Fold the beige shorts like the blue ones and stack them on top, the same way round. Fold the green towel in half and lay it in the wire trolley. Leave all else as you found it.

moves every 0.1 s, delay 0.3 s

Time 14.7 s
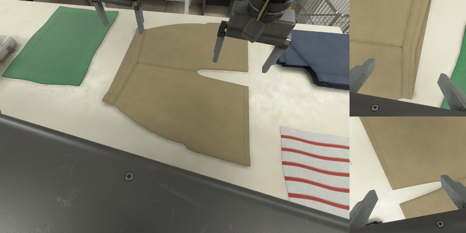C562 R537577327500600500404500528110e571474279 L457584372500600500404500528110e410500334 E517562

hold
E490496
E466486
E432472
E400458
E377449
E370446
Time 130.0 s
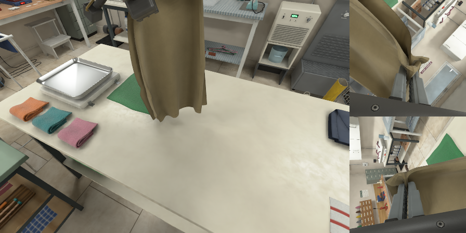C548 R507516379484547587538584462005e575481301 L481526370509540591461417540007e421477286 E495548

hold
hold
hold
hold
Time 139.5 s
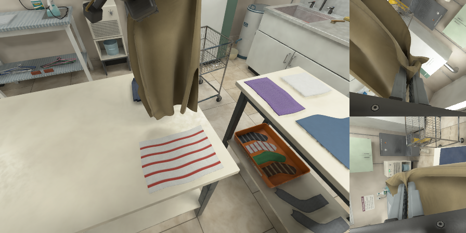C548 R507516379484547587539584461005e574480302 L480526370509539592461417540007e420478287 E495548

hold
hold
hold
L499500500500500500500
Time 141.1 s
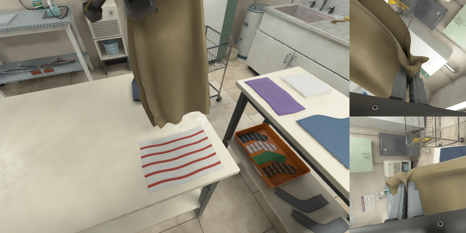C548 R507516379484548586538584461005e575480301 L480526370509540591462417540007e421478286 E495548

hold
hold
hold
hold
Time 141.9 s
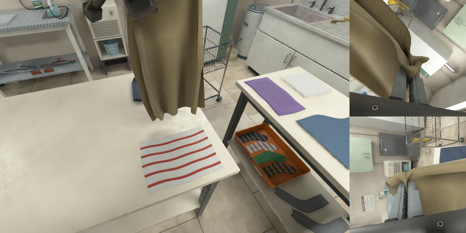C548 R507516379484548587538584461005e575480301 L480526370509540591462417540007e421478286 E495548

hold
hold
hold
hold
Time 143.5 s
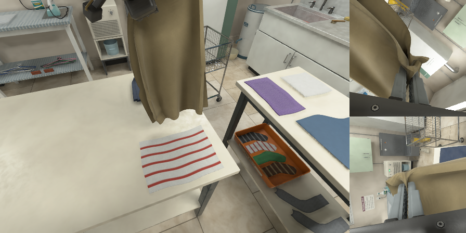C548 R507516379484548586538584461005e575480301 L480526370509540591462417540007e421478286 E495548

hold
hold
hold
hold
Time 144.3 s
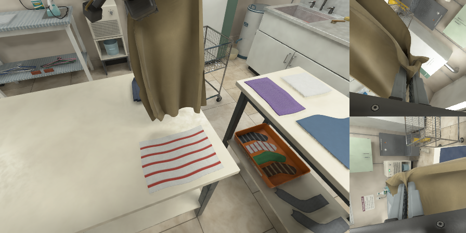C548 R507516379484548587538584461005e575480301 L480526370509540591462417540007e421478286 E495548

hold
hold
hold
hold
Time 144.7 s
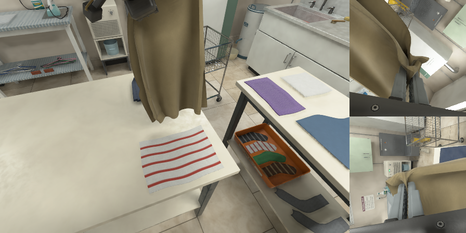C548 R507516379484548586538584461005e575480301 L480526370509540591462417540007e421478286 E495548

hold
hold
hold
hold
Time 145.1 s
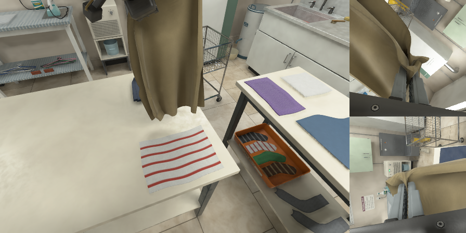C548 R507516379484548587538584461005e575480301 L480526370509540591462417540007e421478286 E495548

hold
hold
hold
hold
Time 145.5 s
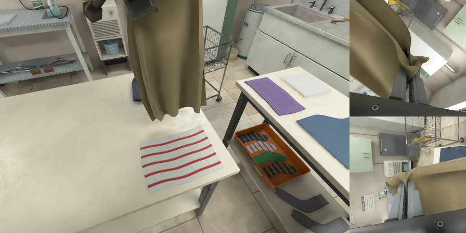C548 R507516379484548587538584461005e575480301 L480526370509540591462417540007e421478286 E495548

hold
hold
hold
hold
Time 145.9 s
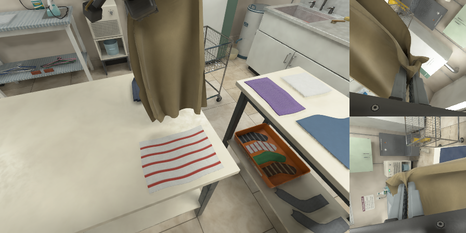C548 R507516379484548587538584461005e575480301 L480526370509540591462417540007e421478286 E495548

hold
hold
hold
hold
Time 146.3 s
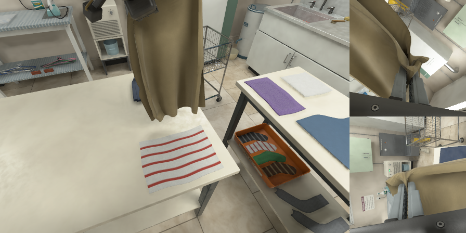C548 R507516379484548587538584461005e575480301 L480526370509540591462417540007e421478286 E495548

hold
hold
hold
hold
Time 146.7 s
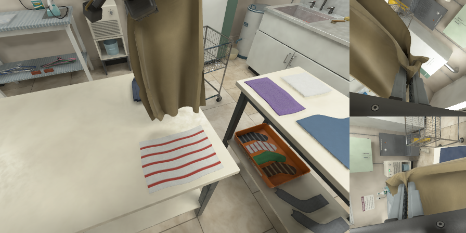C548 R507516379484548587538584461005e575480301 L480526370509540591462417540007e421478286 E495548

hold
hold
hold
hold
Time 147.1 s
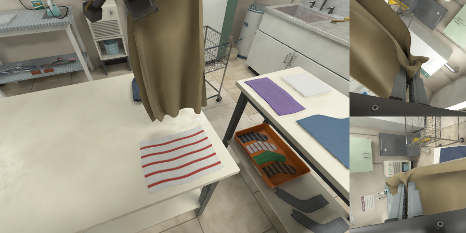C548 R507516379484548587538584461005e575480301 L480526370509540591462417540007e421478286 E495548

hold
hold
hold
hold
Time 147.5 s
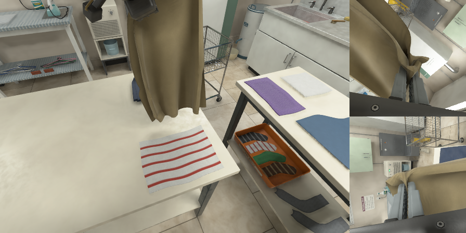C548 R507516379484548587538584461005e575480301 L480526370509540591462417540007e421478286 E495548

hold
hold
hold
hold
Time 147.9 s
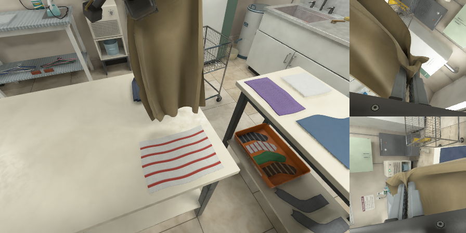C548 R507516379484548587538584461005e575480301 L480526370509540591462417540007e421478286 E495548

hold
hold
hold
hold
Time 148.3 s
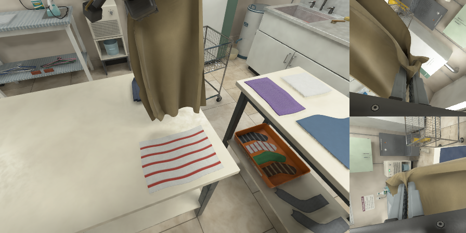C548 R507516379484548587538584461005e575480301 L480526370509540591462417540007e421478286 E495548

hold
hold
hold
hold
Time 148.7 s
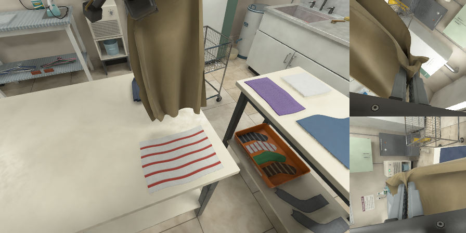C548 R507516379484548587538584461005e575480301 L480526370509540591462417540007e421478286 E495548

hold
hold
hold
hold
hold
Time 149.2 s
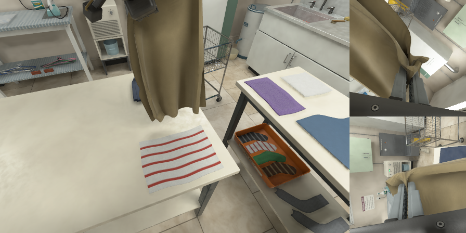C548 R507516379484548587538584461005e575480301 L480526370509540591462417540007e421478286 E495548

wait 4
R500502499 L500502499
R500504500501501500500 L500505500
R500507501 L500508500
R499510501 L499510501500500501500
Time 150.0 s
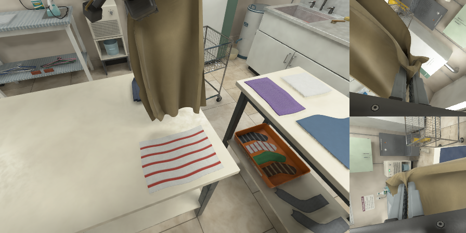C548 R507516379484548587538584461005e575480301 L480526370509540591462417540007e421478286 E495548

R499513502500500500500 L499512502
R499515503499500501500 L499514503
R499517505 L499516504499500501500
R499518505500500501500 L498517505
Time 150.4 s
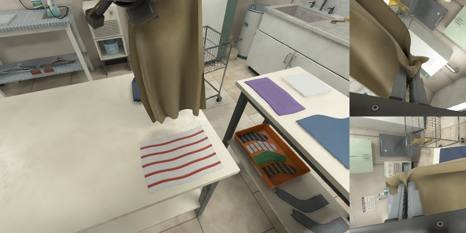C548 R506520380485547587538584461005e575481302 L480530370509540591462417540007e421479287 E495548

R499519506500500502500 L498517506500500502500
R499518507 L497516506500500502500
R499517508500500502500 L498515508500500502500e504506508
R499516510500499502500 L498514510500499502500e506507508
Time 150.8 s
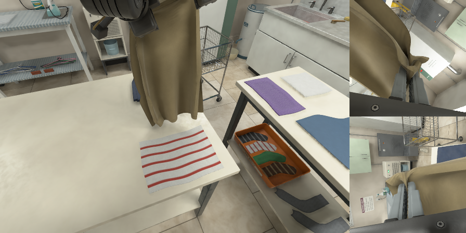C548 R506528382484548586536584460005e575486307 L480538373508541591464416541007e422482292 E495548

R500516512500499503500 L499513511501499503500e508508509
R501516514501499503500 L500513512501499503500e508509510
R501516515501499503500 L500513514501499503500e508509510
R500516515501499503500 L499513514501499503500
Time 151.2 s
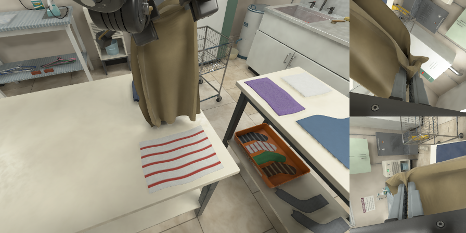C548 R505535386482548586534585460005e576491311 L479544377506541591466415541007e424486296 E495548

R500515515501499503500 L499513514501499503500
R500515514501499503500 L499512513500499503500
R500515513501499503500e505513508 L499513513500500503500
R501515513501500503500e504513507 L499512513501500503500
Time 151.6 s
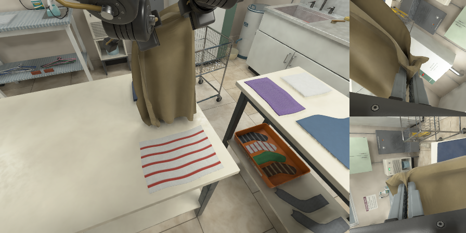C548 R505541392479546586531587461005e577495315 L479549382504541591469414540007e426489299 E495548

R500515513501500503500e504514508 L499513513501500503500
R500515514501500503500e504515509 L499512513501499503500
R500515514501500503500e504514508 L500512513501500503500
R500515514501500503500 L500512513501500503500
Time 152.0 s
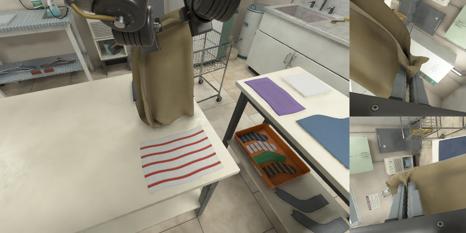C548 R505547398476545586527588462005e579501318 L479554388501541591473412539007e428493303 E495548

R500515514501500503500 L498512514501500503500
R500514514501500503500 L498512514501500503500
R500514514501499503500 L499512514501500503500
R500514514501499503500 L499512514501500503500
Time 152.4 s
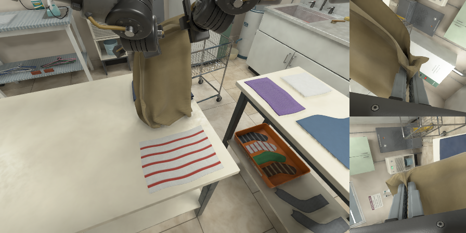C548 R505555404474543587523590463005e580509323 L478560394499540592477411539007e431499307 E495548

R500514514501500503500 L499511514501500502500e507510506
R499514514 L498511514501500502500e507511506
R498513515501500502500 L498511514501500503500e502516509
R498513515501500503500 L498511514501500503500e498520511
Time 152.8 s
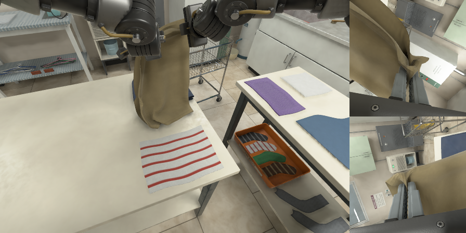C548 R505561410472541587520591464005e581515326 L478565400498539592480410538007e433504310 E495548

R498513515501500503500 L497511515501500502500
R499513515501500502500 L498511515501500502500
R499511514501500502500 L498510514501500502500
R499510512501500502500 L499508512501500502500e501514506
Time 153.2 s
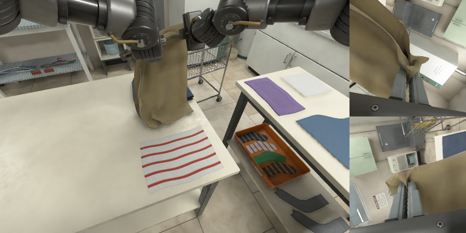C548 R505566416471540587517592464005e580520328 L477569406496538592483409537007e434509313 E495548

R499508510501500502500 L498507510501500502500e498515506
R499507508 L498505508e497512505
R499505506501500501500 L498504506501500501500e498509504
R500504504 L499502504
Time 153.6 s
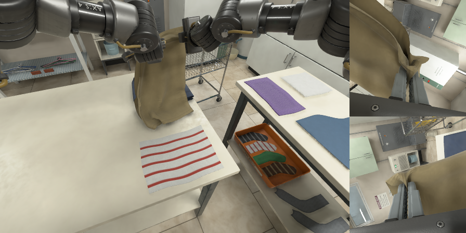C548 R504571421470538587515592465005e578525330 L477574411495537593485408536007e434515316 E495548

R500501502 L500502502
hold
hold
hold
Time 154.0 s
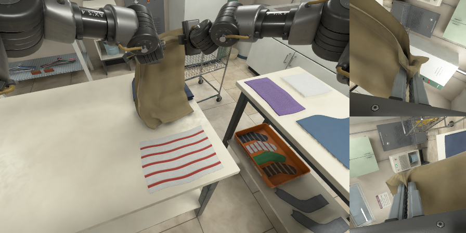C548 R504573424469537588514593466005e577528331 L476576414495537593486408536007e434519318 E495548

R500499500
L500499499
hold
L499499499
L499499499
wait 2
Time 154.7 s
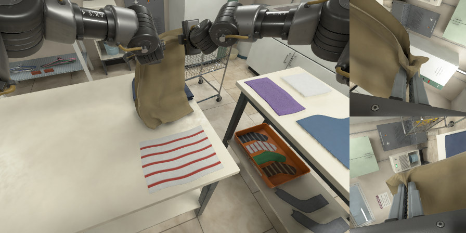C548 R504573424469537588514593466005e577528331 L476576414495537593486408536007e434519318 E495548

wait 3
B504500500
B515500500
B530500498
B542499492
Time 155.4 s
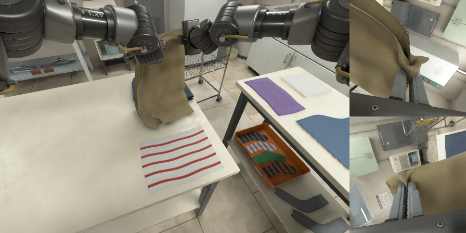C548 R504573424469537588514593466005e577528332 L476575414495536593486408536007e433519318 E495548

B548499489
B549499491
B543498492
B531498493
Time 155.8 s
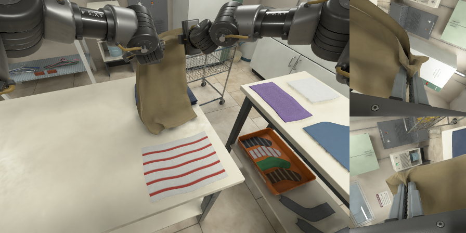C548 R504572424470537588514593466005e578528334 L476575414495536593486408535007e434519321 E495548

B515498496
hold
hold
hold
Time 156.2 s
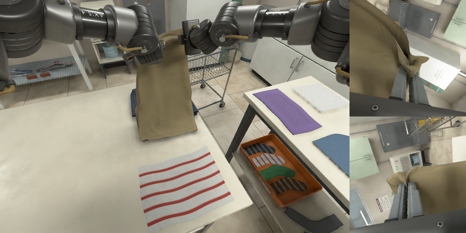C548 R504574424469538587514593465005e578528328 L476577413495537593486408536007e434519315 E495548

hold
hold
hold
hold
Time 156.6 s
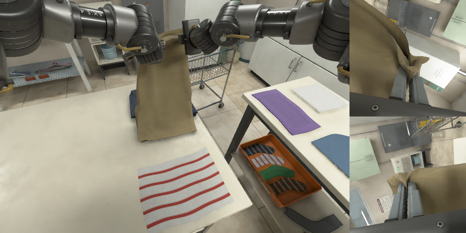C548 R504571424469536588514593466005e577528333 L476574414495536593486407535007e433519319 E495548

hold
hold
hold
B500500500
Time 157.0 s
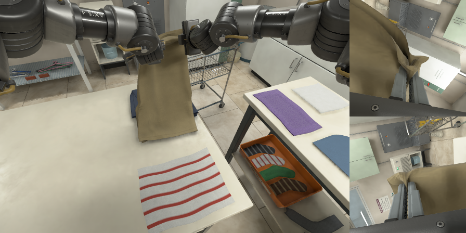C548 R504573424469537588514593465005e577528330 L476576414495537593486408536007e434519317 E495548

hold
hold
hold
R500498498 L500498498
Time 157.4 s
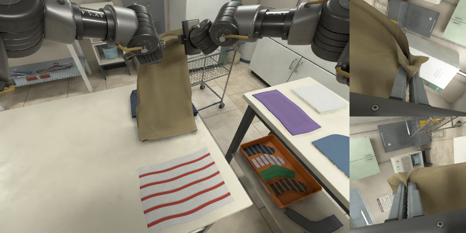C548 R504573424469537588514593466005e577528331 L476576414495537593486408536007e434519318 E495548

hold
hold
hold
hold
